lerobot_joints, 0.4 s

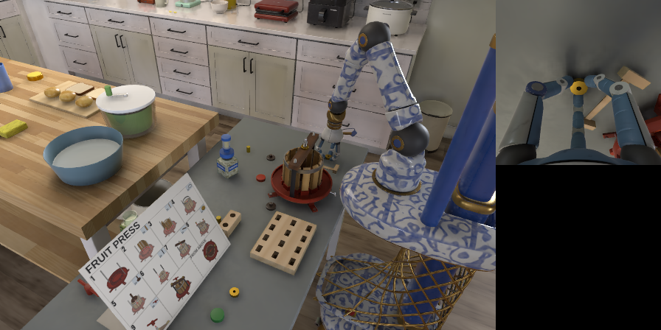R joints 34 36 -4 127 9 17 -134, 347 -214 797, 1 1 -100, 3 100 1, 23, tips 0 -18 147, 16 10 147, -19 11 146. Torso joints 534. Base. Camera 73 1051 1703, 38 -70 -61, -89 -47 -1
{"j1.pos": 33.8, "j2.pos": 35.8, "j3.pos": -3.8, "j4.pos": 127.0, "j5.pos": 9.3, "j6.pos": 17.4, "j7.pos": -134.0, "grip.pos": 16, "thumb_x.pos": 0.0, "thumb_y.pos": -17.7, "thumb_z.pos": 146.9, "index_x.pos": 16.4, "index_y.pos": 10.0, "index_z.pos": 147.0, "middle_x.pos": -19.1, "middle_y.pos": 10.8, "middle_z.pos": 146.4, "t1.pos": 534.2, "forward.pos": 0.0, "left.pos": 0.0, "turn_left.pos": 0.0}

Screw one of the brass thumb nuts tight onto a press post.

{"j1.pos": 33.6, "j2.pos": 34.8, "j3.pos": -4.0, "j4.pos": 127.1, "j5.pos": 9.2, "j6.pos": 18.1, "j7.pos": -133.9, "grip.pos": 5, "thumb_x.pos": 0.0, "thumb_y.pos": -4.0, "thumb_z.pos": 140.1, "index_x.pos": -0.4, "index_y.pos": 0.2, "index_z.pos": 137.1, "middle_x.pos": -2.4, "middle_y.pos": 1.1, "middle_z.pos": 137.7, "t1.pos": 534.3, "forward.pos": 0.0, "left.pos": 0.1, "turn_left.pos": 0.0}
